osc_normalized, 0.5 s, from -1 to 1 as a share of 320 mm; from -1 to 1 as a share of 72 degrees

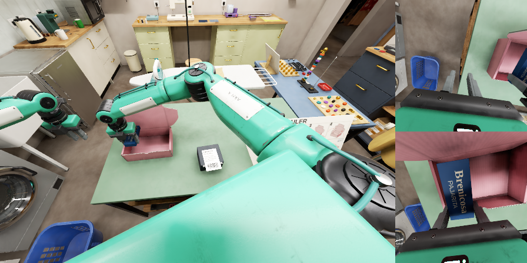R 607 115 126, 0 0 -100, -31 -95 0, 55. L 678 308 188, -1 1 -100, -31 -95 -1, 29. Base. Head -25 52. Camera 125 -30 687, 56 -27 -79, -43 -90 0

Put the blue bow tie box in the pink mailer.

[0.023, -0.017, -0.191, 0.002, 0.001, 0.000, 0.19, 0.000, 0.000, 0.000, 0.000, 0.000, 0.000, 0.47, 0.000, 0.000, 0.000, 0.000, 0.000]
